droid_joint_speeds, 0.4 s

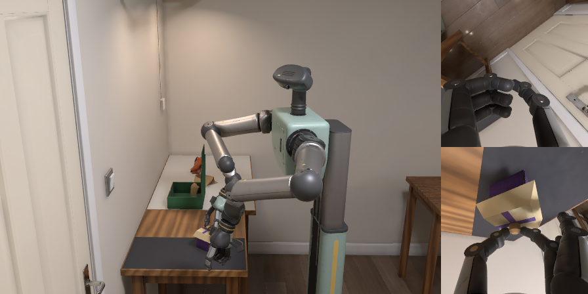R joints 80 20 -111 122 -63 -53 69, 442 -3 107, 50 21 -84, -42 91 -2, 16, tips 0 -17 145, 23 79 145, 0 17 146, -23 82 143. L joints 102 77 -121 126 -61 -32 -1, 467 400 156, 40 14 -91, 61 69 38, 0, tips 0 0 145, 23 -11 108, 0 -11 108, -23 -11 108. Torso joints 832. Base. Camera 569 1810 1073, -9 -95 -31, -99 10 0

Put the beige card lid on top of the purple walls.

[-0.03, 0.01, -0.02, -0.03, 0.08, -0.02, -0.08, 0.99, 0.000, 0.000, 0.000, 0.000, 0.000, 0.000, 0.000, 0.000, 0.000, 0.000, 0.000, 0.000, 0.00, 0.00, 0.00, 0.00, 0.00, 0.00, 0.00, 1.00, 0.000, 0.000, 0.000, 0.000, 0.000, 0.000, 0.000, 0.000, 0.000, 0.000, 0.000, 0.000, 0.000, 0.000, 0.000, 0.000]
